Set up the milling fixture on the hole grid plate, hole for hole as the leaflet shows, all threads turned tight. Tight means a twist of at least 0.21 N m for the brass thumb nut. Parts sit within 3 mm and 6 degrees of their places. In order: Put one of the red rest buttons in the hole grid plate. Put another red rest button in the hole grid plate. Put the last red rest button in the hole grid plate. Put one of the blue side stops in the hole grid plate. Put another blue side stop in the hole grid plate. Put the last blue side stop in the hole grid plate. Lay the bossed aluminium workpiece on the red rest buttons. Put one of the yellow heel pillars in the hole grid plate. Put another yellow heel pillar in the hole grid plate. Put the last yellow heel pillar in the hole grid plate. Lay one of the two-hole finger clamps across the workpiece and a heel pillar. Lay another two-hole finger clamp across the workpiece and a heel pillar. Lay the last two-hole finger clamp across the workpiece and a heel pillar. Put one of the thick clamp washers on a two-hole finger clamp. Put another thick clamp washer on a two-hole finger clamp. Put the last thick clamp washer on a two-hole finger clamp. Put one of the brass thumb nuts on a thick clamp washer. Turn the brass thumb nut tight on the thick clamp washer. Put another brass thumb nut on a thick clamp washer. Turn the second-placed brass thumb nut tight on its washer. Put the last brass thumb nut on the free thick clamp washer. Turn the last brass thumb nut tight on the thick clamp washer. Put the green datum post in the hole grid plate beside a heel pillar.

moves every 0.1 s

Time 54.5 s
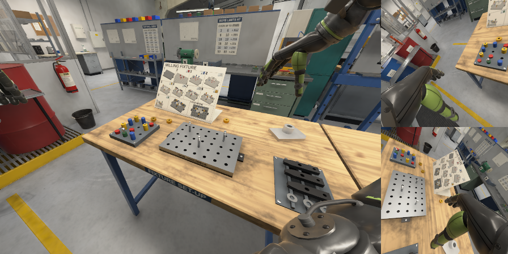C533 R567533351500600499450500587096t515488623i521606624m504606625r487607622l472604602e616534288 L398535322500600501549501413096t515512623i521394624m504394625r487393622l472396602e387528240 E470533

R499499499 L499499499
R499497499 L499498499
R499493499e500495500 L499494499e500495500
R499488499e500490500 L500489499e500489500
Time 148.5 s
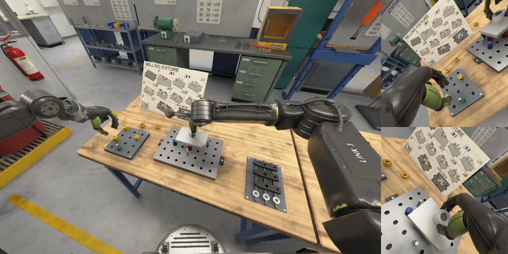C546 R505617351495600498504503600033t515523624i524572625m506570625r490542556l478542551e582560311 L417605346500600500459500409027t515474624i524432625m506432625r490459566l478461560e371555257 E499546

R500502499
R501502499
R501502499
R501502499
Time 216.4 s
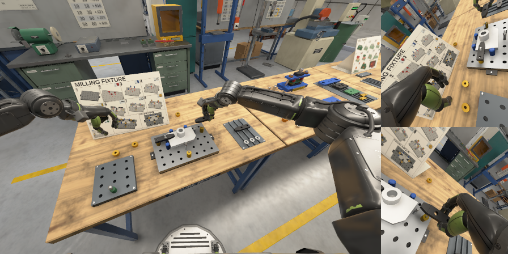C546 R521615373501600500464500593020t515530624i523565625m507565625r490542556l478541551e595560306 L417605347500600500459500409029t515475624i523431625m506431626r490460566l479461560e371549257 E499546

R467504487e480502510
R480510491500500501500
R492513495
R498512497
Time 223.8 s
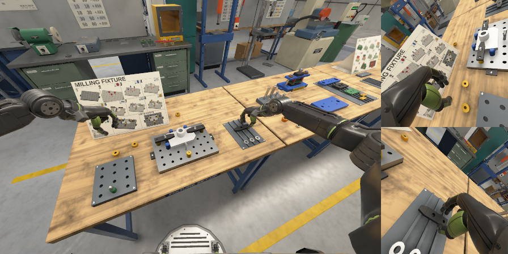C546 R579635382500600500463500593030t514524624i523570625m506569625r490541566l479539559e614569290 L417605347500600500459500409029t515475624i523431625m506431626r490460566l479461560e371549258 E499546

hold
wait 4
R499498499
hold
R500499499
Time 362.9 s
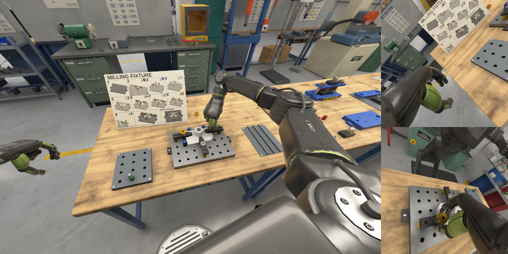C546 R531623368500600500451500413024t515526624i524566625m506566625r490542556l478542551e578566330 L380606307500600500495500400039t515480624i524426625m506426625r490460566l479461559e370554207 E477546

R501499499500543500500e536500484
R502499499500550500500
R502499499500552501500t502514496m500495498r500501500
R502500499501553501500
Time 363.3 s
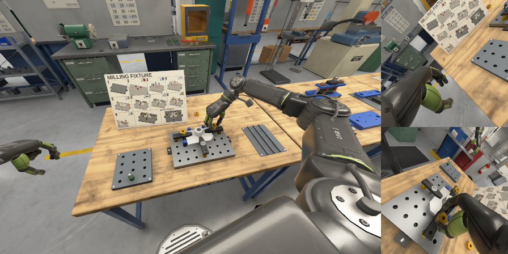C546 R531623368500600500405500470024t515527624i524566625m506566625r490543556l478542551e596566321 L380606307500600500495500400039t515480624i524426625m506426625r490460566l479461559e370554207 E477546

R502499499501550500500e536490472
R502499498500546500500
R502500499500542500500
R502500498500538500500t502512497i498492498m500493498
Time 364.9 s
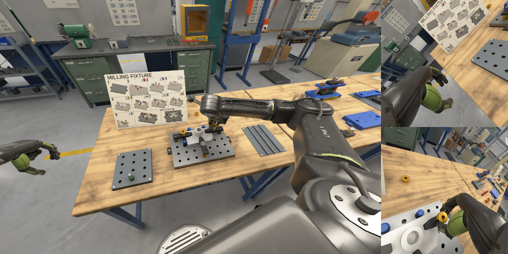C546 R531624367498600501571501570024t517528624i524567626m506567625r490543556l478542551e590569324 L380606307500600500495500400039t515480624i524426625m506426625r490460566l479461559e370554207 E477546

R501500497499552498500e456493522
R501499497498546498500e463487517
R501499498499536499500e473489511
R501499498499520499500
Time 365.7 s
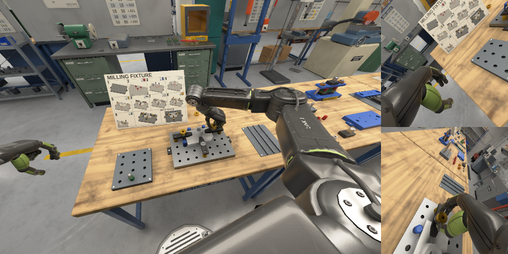C546 R531624367499600501599501513024t517527624i525567625m507566625r490543556l478542551e574565331 L380606307500600500495500400039t515480624i524426625m506426625r490460566l479461559e370554207 E477546

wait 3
R501499498
Rt497512497
hold
hold
R501499498499496499500t498506498i499496499m500497499e499493501
R502499498499492499500t501500500i500501500m500499500
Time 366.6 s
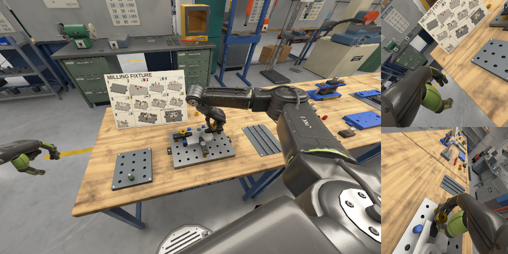C546 R531623367500600500599500517025t517526624i525567625m507566625r490543556l478542551e574563332 L380606307500600500495500400039t515480624i524426625m506426625r490460566l479461559e370554207 E477546

R502499499500482500500t500498500i500502500m500502500e506485499
R502499499500471500500t500497500i500504500m500504500e513478497
R502499500500460499500
R502499500500452499500
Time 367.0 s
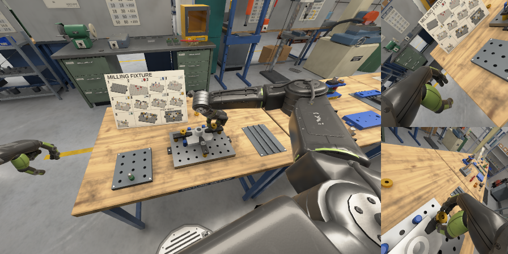C546 R532624367500600500578500562032t517523624i525571625m507570625r490543556l478542551e581557330 L380606307500600500495500400039t515480624i524426625m506426625r490460566l479461559e371554207 E477546

R502498500500448500500t499499500m500502500r500499502l500499502
R502499500500447500500r500497504l500499503
R501499500500447500500t498499500i499500500r500498506l501498506
R501499500501448500500r500499504l500499504
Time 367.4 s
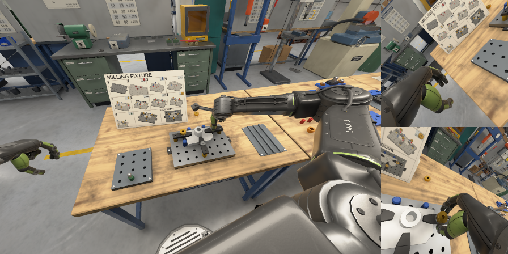C546 R531624367500600499510501600033t516523624i524571625m507571625r490540561l478540555e598556320 L380606307500600500495500400039t515480624i524426625m506426625r490460566l479461559e370554207 E477546

R501498500501451500500l500500502e531498474 Le500501501
R501499500500455500500r500500502l500500502
R500499500500459501500
R501499500500464501500r500500502
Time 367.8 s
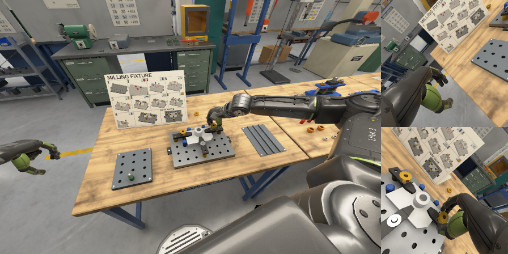C546 R531624367500600499446501584034t515522624i524571625m507571625r490541564l478540558e609556311 L380606307500600500495500400039t515480624i524426625m506426625r490460566l479461559e370554207 E477546

R501499500500468500500r500500502l500500501
R501499500500469500500r500500502
R501498500500469501500
R501498500500469500500l501499501
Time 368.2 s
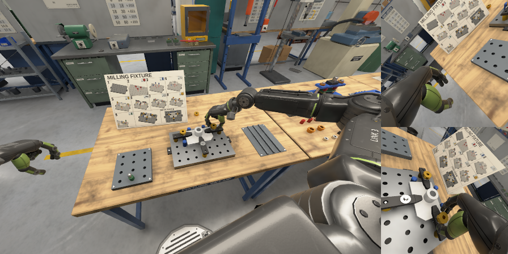C546 R531624368500600499414500550034t515522624i524571625m507571625r490541566l478540558e609556310 L380606307500600500495500400039t515480624i524426625m506426625r490460566l479461559e370555207 E477546

R500499500500468500500
R499499499500463500500e487513513 Le499500501
R500499499500458500500
R500500499500454501500
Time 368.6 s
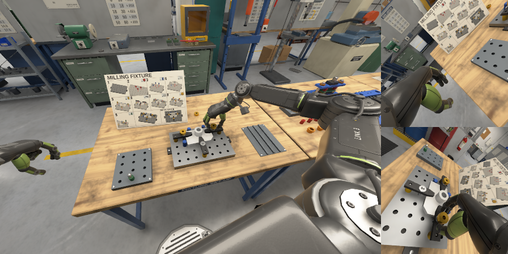C546 R531624368500600500400500494034t515522624i524571625m507571625r490540566l479539559e604560315 L380606307500600500495500400039t515480624i524426625m506426625r490460566l479461559e370555207 E477546

R500498499500450501500
R500499498501448500500
R500499499501448499500
R500499499500451499500e454498524
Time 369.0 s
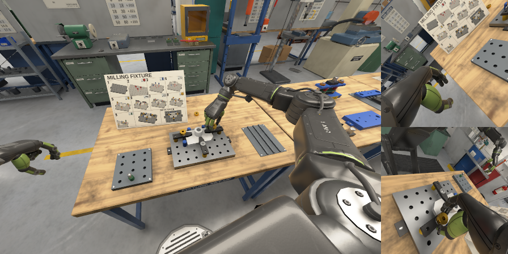C546 R531624367499600500433499426034t515522624i524571625m507571625r490540566l479539559e588564326 L380606307500600500495500400039t515480624i524426625m506426625r490460566l479461559e370555207 E477546

R500498499500457499500
R501498499501470499500
R501499499501486499500
R502499499
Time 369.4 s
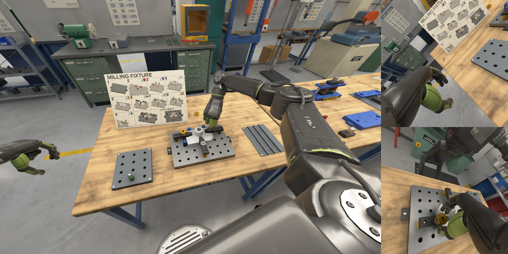C546 R531623367499600500464499407034t515522624i524571625m507571625r490540566l479539559e577563331 L380606307500600500495500400039t515480624i524426625m506426625r490460566l479461559e371555207 E477546

R502499499500500499500
hold
R500499500500502499500t500505500i500495500m500495500
R500499500500504499500
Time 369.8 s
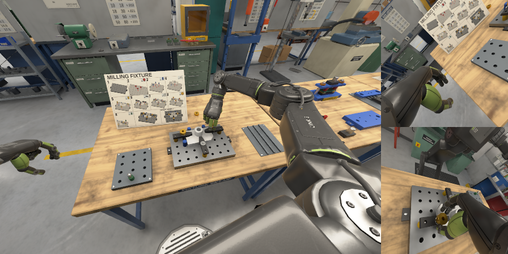C546 R531623368500600500462500408030t515523624i524569625m507569625r490540566l479539559e576562331 L380606307500600500495500400039t515480624i524426625m506426625r490460566l479461559e370555207 E477546

R501499499500512500500i500495500m500495500
R501500498501523500500t499500500i500498500m500498500e520498492
R502500498501534500500t501506499m500499499
R502499499500544501500t502511498i499496499m499497499r500500497l500500498
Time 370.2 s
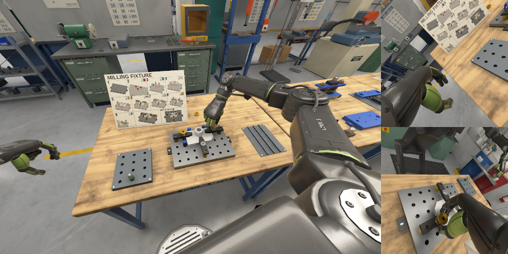C546 R531624367501600500428501430027t514524624i524566625m507567625r490540566l479539559e585562328 L380606307500600500495500400039t515480624i524426625m506426625r490460566l479461559e370555207 E477546

R502499499500551501500t503516496i499495498m499495498e542495477
R501499499500553501500t503513497i499495498m500494498l501500497
R501499499501551501500t503513497i499493498m500492497r500500497
R500498499501546501500l501501498
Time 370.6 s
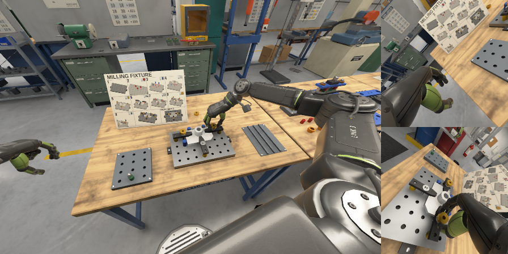C546 R531623368501600500400501500024t514527624i524566625m506567625r491540562l479539556e602560317 L380605307500600500495500400039t515480624i524426625m506426625r490460566l479461559e370554207 E477546

R501499499500542500500r500500497l500500498
R501499499500538500500r500500497l500500498
R501499499501535500500
R502499499501534500500t502512497r499501497l500501498e507494493
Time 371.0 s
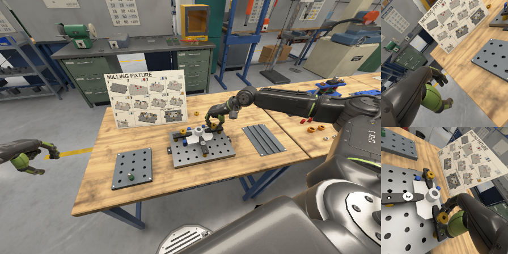C546 R531623368501600499415501553024t515527624i524566625m506567625r491540559l479539554e609558310 L380605307500600500495500400039t515480624i524426625m506426625r490460566l479461559e370555207 E477546

R502499499501534500500
R502499499501533500500
R502499499501533500500i499492498r500501499l500501498
R502499499501536500500
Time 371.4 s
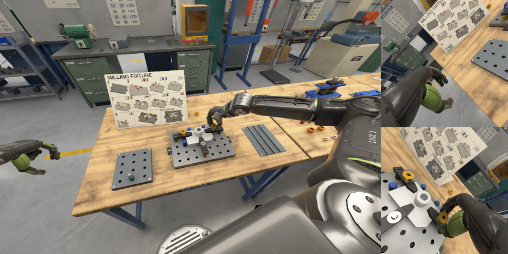C546 R531624367500600499452501588024t515527624i524566625m506567625r490541557l478541552e610558309 L380606307500600500495500400039t515480624i524426625m506426625r490460566l479461559e370555207 E477546

R502499499501542500500
R502499499500547500500r500501499
R502499499500550500500
R502499499501552500500e463504529
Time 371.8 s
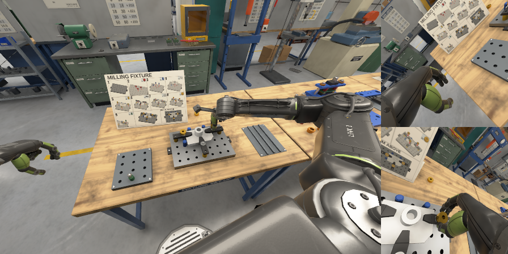C546 R531624367499600499521501598024t516527624i524566625m506566625r490542556l478541551e601560318 L380606307500600500495500400039t515480624i524426625m506426625r490460566l479461559e370555207 E477546

R502499499501553500500
R502498499500553499500
R502499499499552499500t499512497m500493498l500501500e457504522
R502499498500550500500e461493518
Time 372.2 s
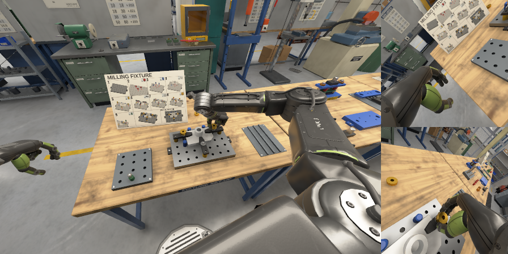C546 R532624367500600500585501553024t516526624i524566625m506565625r490542556l478542551e584562328 L380606307500600500495500400039t515480624i524426625m506426625r490460566l479461559e371554207 E477546

R502498498500545500500e466486514
R502498498500534500500e474487510
R502498498500518500500 Le500498502
hold
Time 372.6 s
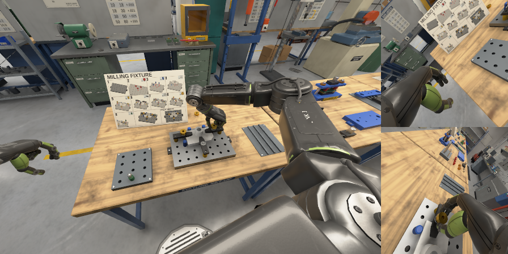C546 R532624367500600500599500513024t516526624i524565625m506565625r490543556l478542551e573557332 L380606307500600500495500400039t515480624i524426625m506426625r490460566l479461559e371555206 E477546

hold
hold
R501499499500500500500t499514496m500495498
hold
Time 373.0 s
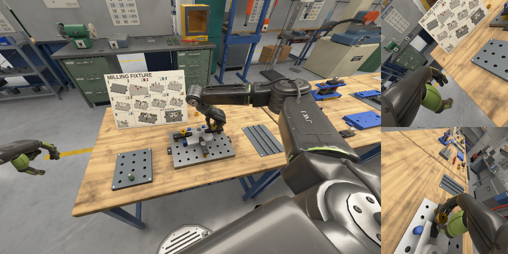C546 R532624367500600500599500513024t515526624i524565625m506565625r490543556l478542551e573557332 L380606307500600500495500400039t515480624i524426625m506426625r490460566l479461559e371554206 E477546

hold
hold
R501498498500496500500t499510498i499495499m500496499
R501498498500491500500t500504500i500498500m500499500e503492499 Le500499502
R502499498500481501500t500499500i500501500m500501500e509487497
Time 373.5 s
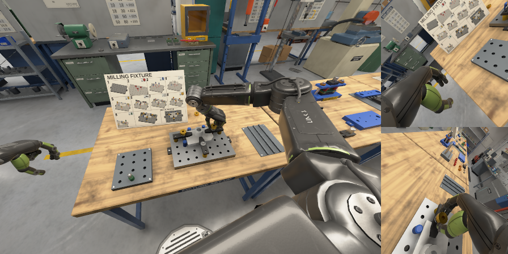C546 R532624367501600500598499518025t516525624i524566625m506565625r490543556l478542551e573556332 L380606307500600500495500400039t515480624i524426625m506426625r490460566l479461559e371554206 E477546

R502499499500470501500t499497500i500503500m500503500
R501499499500459500500t499497500i500504500m500504500
R501499500500451500500
R501500500500447500500m500503500r500500501
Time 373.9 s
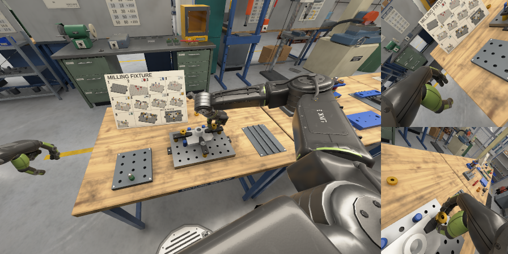C546 R532624368500600500572500569032t515522625i524570626m506569625r490543556l478542551e584553329 L380606307500600500495500400039t515480624i524426625m506426625r490460566l479461559e371554207 E477546

R501499500500447500500i500501500r500498502l500499501
R500498500500447500500r500498506l501498505e540499474
R500499499500447501500i499501500r500500505l500498504
R500499499500451501500r500499504l501498506
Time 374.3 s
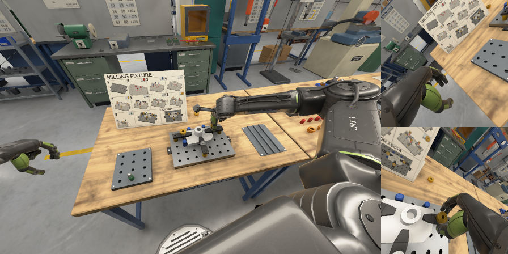C546 R532624368501600499501501600034t515522625i524571626m506571625r490541561l478540554e601552317 L380606307500600500495500400039t515480624i524426625m506426625r490460566l479461559e370554207 E477546

R500498499501455501500r500500502e524500478
R500498499501460501500r500500502l501499504
R500499500500465501500r500500502
R500499500500469501500r500500502
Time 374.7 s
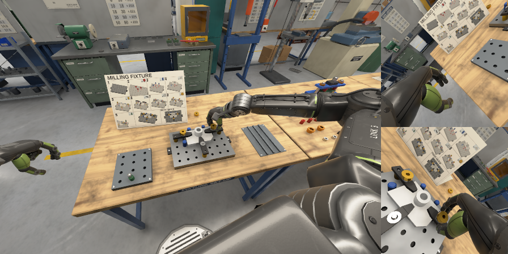C546 R531625367501600499443501582034t515522625i523571626m506571625r490541564l479539559e608553311 L380606307500600500495500400039t515480624i524426625m506426625r490460566l479461559e370554208 E477546

R501498500500470501500r500500502
R501498499500470500500r500500502
R500498500501470500500
R500499500500470500500e495510507
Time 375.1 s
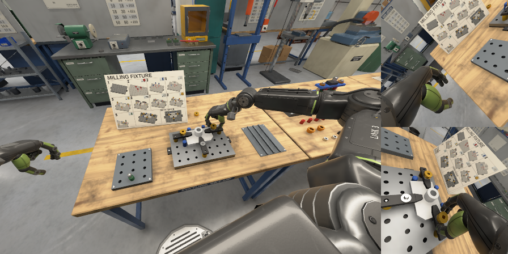C546 R531624368501600500413501549034t515522625i523571626m506571625r490541566l479539560e608554311 L380606307500600500495500400039t515480624i524426625m506426625r490460566l479461559e370554207 E477546

R500499499500466500500e491516509 Le500499501
R500499498500461500500e485517514 Le500498501
R500498499500456500500
R500499499500452500500
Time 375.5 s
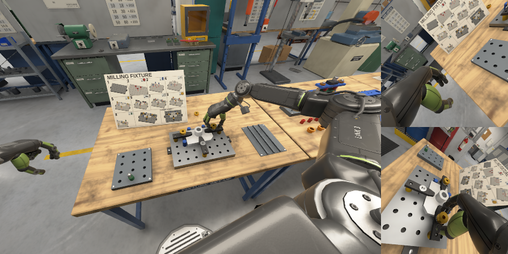C546 R531623368501600500400501493034t515522625i523571626m506571625r490541566l479539560e602559317 L380605307500600500495500400039t515480624i524426625m506426625r490460566l479461559e370553207 E477546

R499499499500449500500
R499499499500447500500
R500499498500448499500e453501526
R501499498500454499500e456495522
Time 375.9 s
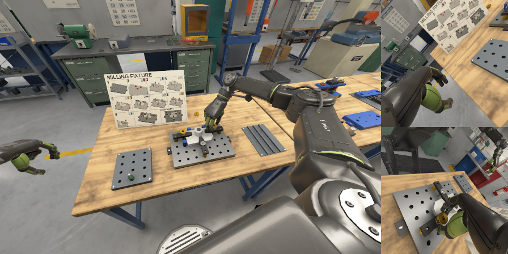C546 R531624367499600500434499425034t515522625i523571626m506571625r490541566l479539560e585562328 L380606307500600500495500400039t515480624i524426625m506426625r490460566l479461559e370553207 E477546

R501498499500464499500
R501498499500480499500
hold
R502500500501499499500t499501500
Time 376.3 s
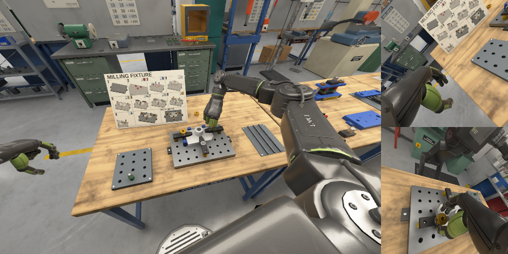C546 R531623367499600499463499407035t516521625i523571626m506571625r490541566l479539560e576561331 L380605307500600500495500400039t515480624i524426625m506426625r490460566l479461559e371553207 E477546

hold
hold
R501499499500503500500t500506500i500494500m500495500
R501499499500508500500
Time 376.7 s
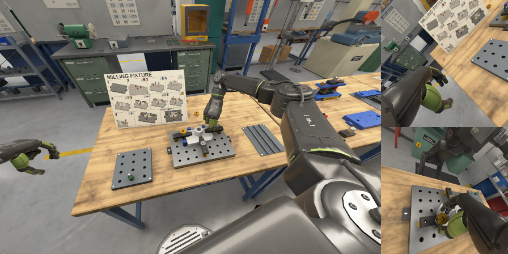C546 R531623368500600500462500408032t515523625i523570626m506570625r490541566l479539560e576561331 L380605307500600500495500400039t515480624i524426625m506426625r490460566l479461559e370553207 E477546

R501499499500518500500t500503500i500494500m500495500
R501499499500528500500t501503499i500499500m499500500
R501499498501540500500t502509498i500497499m500498499r500500499l500501499e534497485
R501499499501549500500t503515496i499494498m500496498r500500497l500500498
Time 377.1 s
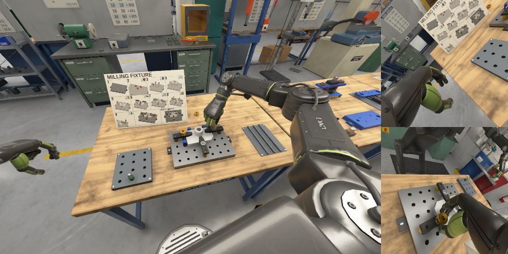C546 R531624368501600500428501431027t513524625i524566626m506567625r490541566l479539559e587561327 L380606307500600500495500400039t515480624i524426625m506426625r490460566l479461559e370553207 E477546

R502499499500552501500t503517496i499493498m500494498l501500497
R501499498500552501500r500500497l501500497e539494473
R501499498501548501500i499492498m500493498r500500497
R501499498501543501500t504515497l500500497e524491480
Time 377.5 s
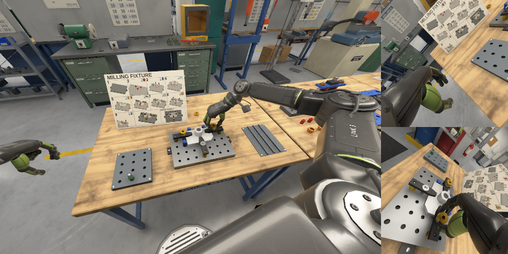C546 R531624368501600500400501500025t513527624i524566626m506567625r490540562l479539556e603559316 L380606307500600500495500400039t515480624i524426625m506426625r490460566l479461559e370553207 E477546

R501499499500540500500t505514497r500500497 Le499504502
R501499499500536500500
R501499498501532500500r500500497l500501498
R501499498501531500500
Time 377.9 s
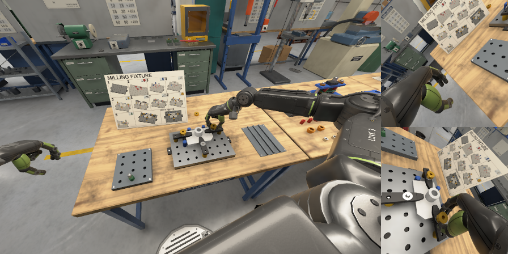C546 R531624368501600499415501553025t514527624i524567626m507567625r491540559l479539553e609556310 L380606307500600500495500400039t515480624i524426625m506426625r490460566l479461559e370555207 E477546

R501499498501531500500e502496497
R501499498501532500500i498491497m499493497r499501498l500501499
R501499498500533500500
R501499499500537500500
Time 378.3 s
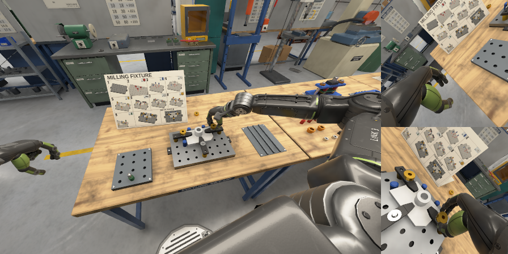C546 R531624367500600499449501586025t515527624i524567626m506567625r490541557l478541552e609555310 L380606307500600500495500400039t515480624i524426625m506426625r490460566l479461559e370555207 E477546

R501499499501542500500i499490497r500502499l500501499e483499517
R501499499501546500500
R501499499501550499500
R501499499500553499500e460499530
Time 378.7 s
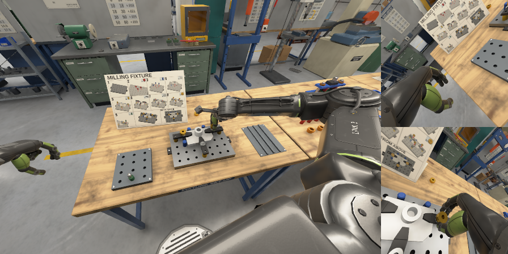C546 R531624368499600500515501599024t516527625i524567625m506566625r490543556l478542551e599556319 L380606307500600500495500400039t515480624i524426625m506426625r490460566l479461559e370555207 E477546

R501499500500553500500
R501498499500553499500
R501499499500553499500e457505521
R501499499500549499500t500512497i498492498m500496499
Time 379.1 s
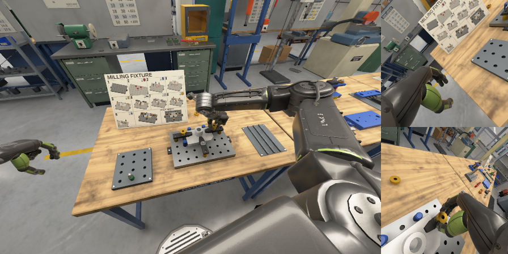C546 R532624367499600500582501557024t516527625i524567625m506566624r490543556l478542551e582557330 L380606307500600500495500400039t515480624i524426625m506426625r490460566l479461559e370555207 E477546

R501499499500543499500t500514496i498491498m500495499e469498512
R502499499500531500500t500513497i499492498m500496499e477491508 Le500501501
R502498499500515500500t501511497
Ri499493498
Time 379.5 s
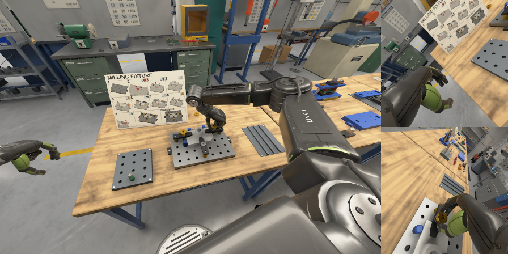C546 R532625367500600500599500514025t515526625i524566625m506566625r490543556l478542551e573556332 L380606307500600500495500400039t515480624i524426625m506426625r490460566l479461559e371555207 E477546

hold
Rt502513497
R501499499501498500500t501508498i499496499m500498499
R501499499501495500500t500501500i500499500m500499500
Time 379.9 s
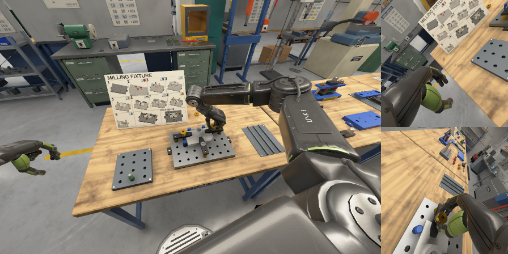C546 R532625367500600500599500514025t515526624i524566625m506566625r490543556l478542551e573556333 L380606307500600500495500400039t515480624i524426625m506426625r490460566l479461559e371555207 E477546

R502498499500489500500t500498500i500502500m500502500
R502499499500479500500t500496500i500504500m500504500
R501499500500467500500m500505500
R501499500500456500500m500503500e528491489
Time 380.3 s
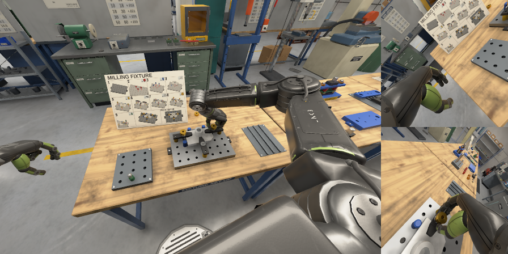C546 R532625367500600500589500545032t515522625i524570625m506569625r490543556l478542551e578555331 L380606307500600500495500400039t515480624i524426625m506426625r490460566l479461559e371555207 E477546

R501499500500450500500i500501500m500502500r500500503l500499504 Le500499502
R501499499500448500500r500499504l500499503
R501498500500447500500t500501500r500498507l501498506
R501500500500447500500l500499503
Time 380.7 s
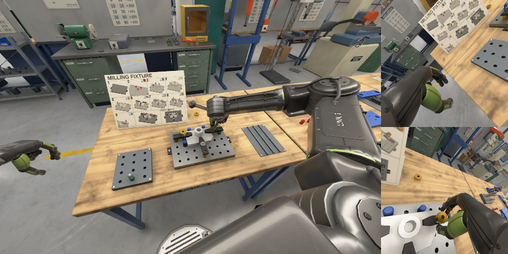C546 R532625368501600499532501595034t515522624i524571625m506571625r490542560l478540555e594552323 L380606307500600500495500400039t515480624i524426625m506426625r490460566l479461559e370555207 E477546

R500499500500450500500r500500503l500500503
R501499499500454500500r500500502l500500502e529500475
R501499499500457501500r500500502e521496480
R500498500500463501500
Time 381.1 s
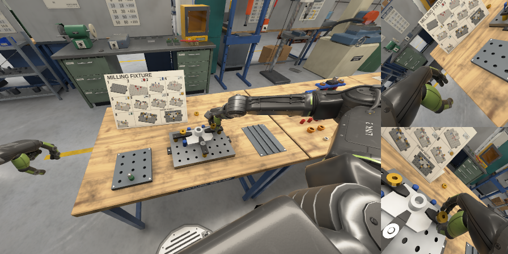C546 R531624367501600499461501592034t515522624i524571625m506571625r490541564l478540558e607552312 L380606307500600500495500400039t515480624i524426625m506426625r490460566l479461559e370555207 E477546

R500498500500468501500l501500501
R500500500499470501500r500499501
R501499500500470500500
R501498500501470500500
